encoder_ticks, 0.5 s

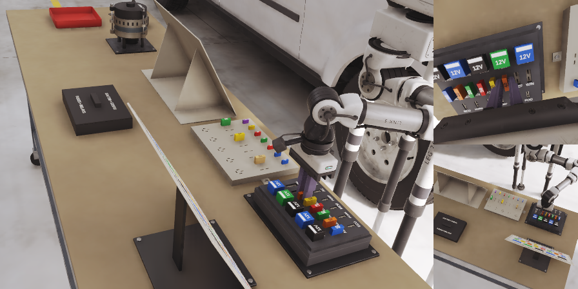R joints -88 98 83 114 80 94 -27, 623 223 47, -1 0 -100, 0 -100 0, 14. Torso joints 588. Base. Camera 1222 896 687, -40 -75 -52, -90 42 9
1050,3161,2989,3342,2953,3116,1743,14,588,0,0,2048

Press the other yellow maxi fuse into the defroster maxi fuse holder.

1068,3185,2961,3354,2919,3128,1705,14,588,0,0,2048
